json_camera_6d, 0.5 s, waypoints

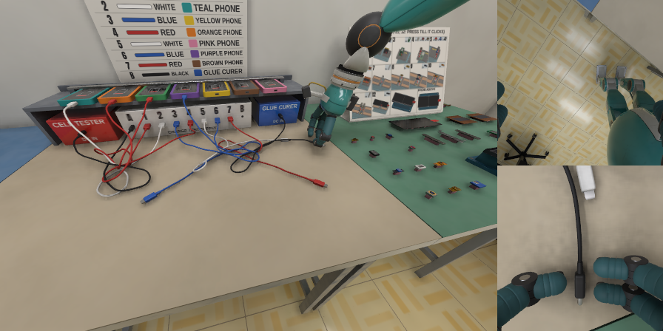R 184 -70 466, -18 74 64, 18 -62 77, 21, tips 0 -19 129, 12 18 131, -12 18 131. L -401 -84 -271, 0 78 63, 70 -45 56, 126, tips 0 75 145, 12 -74 147, -12 -74 147. Base. Head -46 39. Camera 255, 0 -78 -63
{"right": {"position": [0.184, -0.070, 0.466], "rotation": [-0.966, -0.256, 0.022, 0.180, -0.616, 0.767], "gripper": 0.021, "thumb": [0.000, -0.019, 0.129], "index": [0.012, 0.018, 0.131], "middle": [-0.012, 0.018, 0.131]}, "left": {"position": [-0.401, -0.084, -0.271], "rotation": [-0.718, -0.439, 0.540, 0.696, -0.452, 0.558], "gripper": 0.126, "thumb": [0.000, 0.075, 0.145], "index": [0.012, -0.074, 0.147], "middle": [-0.012, -0.074, 0.147]}, "base": [0.000, 0.000, 0.000], "head": [-0.800, 0.682]}

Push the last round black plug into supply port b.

{"right": {"position": [0.183, -0.063, 0.471], "rotation": [-0.966, -0.259, 0.021, 0.183, -0.619, 0.764], "gripper": 0.020, "thumb": [0.000, -0.020, 0.130], "index": [0.012, 0.018, 0.130], "middle": [-0.012, 0.018, 0.131]}, "left": {"position": [-0.401, -0.084, -0.271], "rotation": [-0.718, -0.439, 0.541, 0.696, -0.451, 0.558], "gripper": 0.126, "thumb": [0.000, 0.075, 0.145], "index": [0.012, -0.074, 0.147], "middle": [-0.012, -0.074, 0.147]}, "base": [0.000, 0.000, 0.000], "head": [-0.798, 0.682]}
